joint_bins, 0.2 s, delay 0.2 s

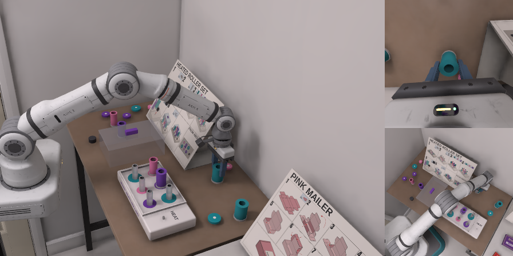R joints 3 55 66 0 59 -21, 744 -34 54, 0 0 -100, -30 95 0, 44. Torso joints 524. Base. Camera 349 -1252 1085, 19 81 -56, 98 -19 5

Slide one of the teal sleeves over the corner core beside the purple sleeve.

136 101 164 131 112 120 79 128 128 128 128
